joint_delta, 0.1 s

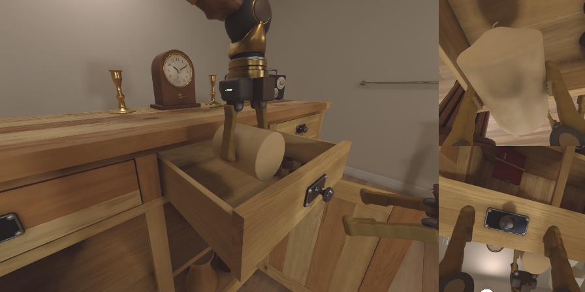R joints 113 57 16 121 -74 34 -25, 442 -221 383, 64 65 -40, -71 70 0, 100. L joints 116 1 55 76 -49 -66 -77, 487 -20 477, -7 -4 -100, 71 -70 -1, 87. Torso joints 315. Camera 181 8 588, 94 8 -34, 8 -100 0

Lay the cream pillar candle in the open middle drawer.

R500499500501501501499500 L450481470486478554496491
